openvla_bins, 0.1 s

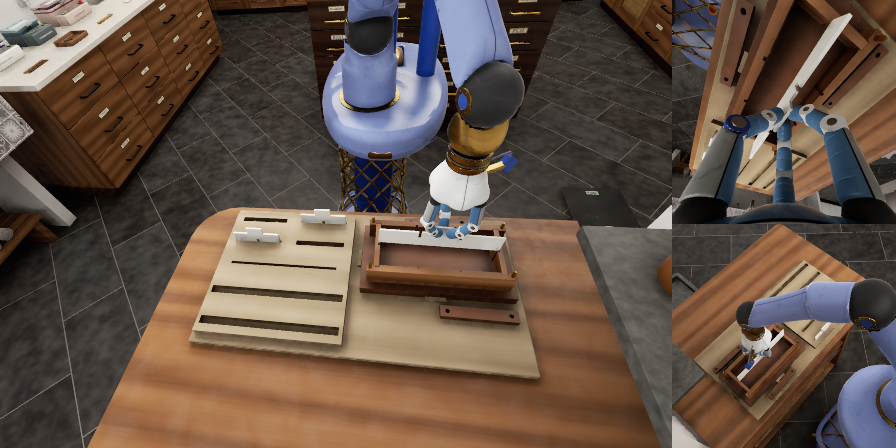R 193 7 588, 4 64 77, -11 77 -63, 7, tips 0 -9 147, 11 7 147, -10 7 146. Base. Camera 610, -8 -63 -77

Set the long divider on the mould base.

128 129 129 128 128 128 0 128 128 128 128 128 128 128 128 128 128 128 128
